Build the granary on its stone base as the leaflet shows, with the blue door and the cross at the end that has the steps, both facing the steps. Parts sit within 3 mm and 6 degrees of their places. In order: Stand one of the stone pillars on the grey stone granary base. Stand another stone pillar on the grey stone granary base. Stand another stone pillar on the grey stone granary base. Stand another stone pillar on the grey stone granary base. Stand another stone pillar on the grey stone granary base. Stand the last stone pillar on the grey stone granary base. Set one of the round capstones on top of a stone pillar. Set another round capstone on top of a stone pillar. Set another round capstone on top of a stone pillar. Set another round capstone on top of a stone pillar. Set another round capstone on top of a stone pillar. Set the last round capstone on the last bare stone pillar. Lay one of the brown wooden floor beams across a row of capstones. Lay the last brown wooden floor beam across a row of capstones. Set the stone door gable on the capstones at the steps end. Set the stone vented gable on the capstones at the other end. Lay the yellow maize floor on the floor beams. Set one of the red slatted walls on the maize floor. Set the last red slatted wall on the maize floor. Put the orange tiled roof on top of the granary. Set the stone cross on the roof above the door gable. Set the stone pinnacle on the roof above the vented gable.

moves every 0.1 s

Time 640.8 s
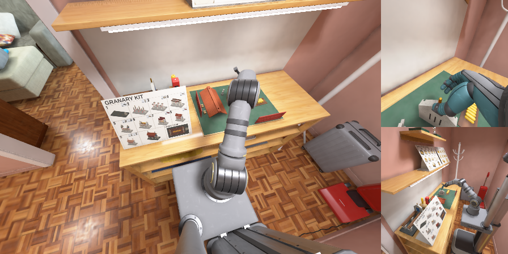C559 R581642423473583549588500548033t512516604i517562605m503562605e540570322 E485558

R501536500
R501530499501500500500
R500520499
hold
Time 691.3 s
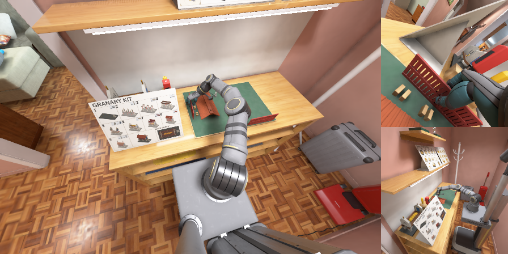C559 R500666397488599498402488483003t513530605i518545606m504547605e548602333 E485558

Rm500495500
Rt500506499i500495499m500500499
Rt501512497i500492498m500500499
Rt501516495i499489497m500498498
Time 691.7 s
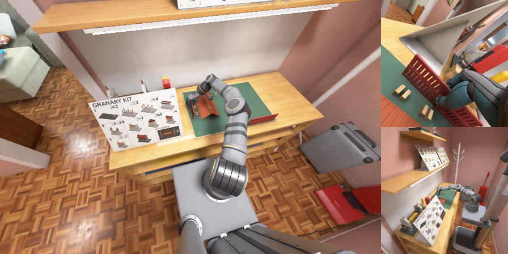C559 R500666397488599498402488483002t513530605i518545605m504545605e548602333 E485558

Ri499490496
R500498500i499489496m500495498
R500489500
R500476500500502500500
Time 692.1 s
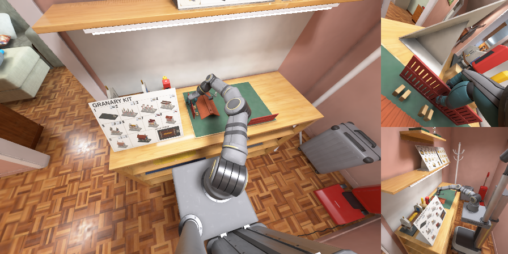C559 R500666397488599498402488483000t513531605i519544606m503545605e548601333 E485558

R500460500500507500500
R500448499500513500500
R500441499500519500500e521455479
R501439498500522500500
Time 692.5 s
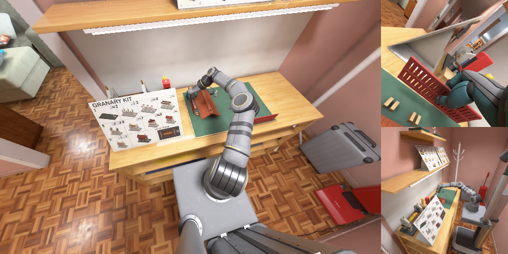C559 R500652397488599500401488494000t512531605i519543606m503545605e552591329 E485558

R501442498500524500500
R501444498500525501500t502514495
R502448497500525501500
R503449496500525501500
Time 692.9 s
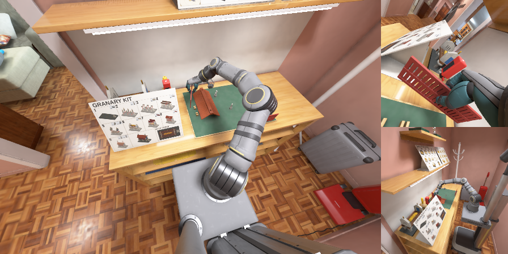C559 R500634397488599503403488521000t512531605i519543606m503545605e557576320 E485558

R506451494500525500500
R508452492500525500500
R511453489500525500500
R513454487499525500500
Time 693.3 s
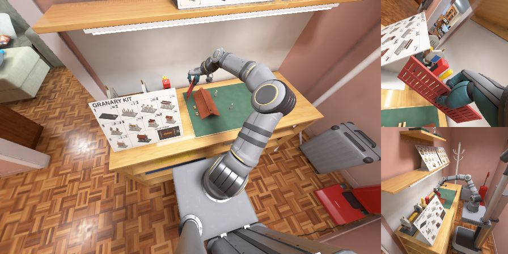C559 R502620395489599506411488543000t512531605i519543606m503545605e556562309 E485558

R516455484499525500500
R519455481499525501500t503514495
R523455478500525500500
R525455475500524500500
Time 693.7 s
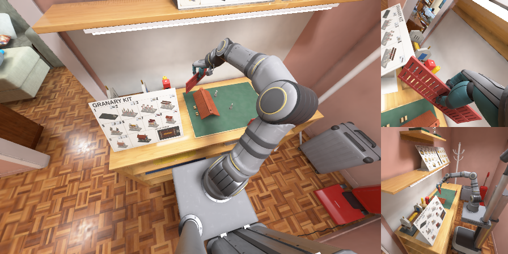C559 R508603389491599509429487569000t513531605i519543606m503545605e549550293 E485558

R525458475500521500500i497489496
R523465477499517500500
R516477485499511500500
hold
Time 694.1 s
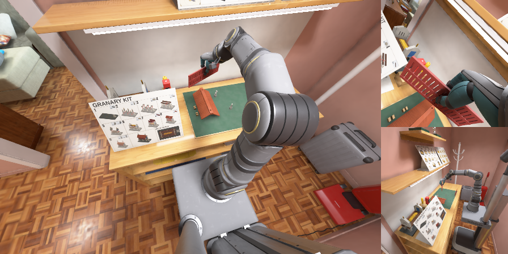C558 R516591382493599511445487582000t513531605i517543606m503545605e533544280 E485558

hold
Ri500491496m500497499
hold
hold
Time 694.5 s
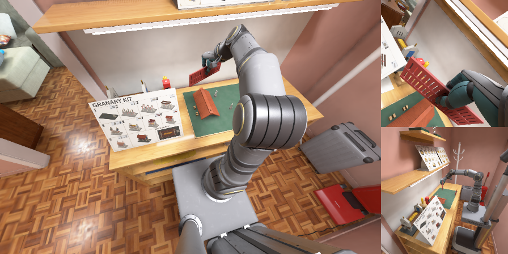C558 R517590381493599510446487583000t512530605i517542605m503544605e530543279 E485558

hold
hold
hold
R501500501
hold
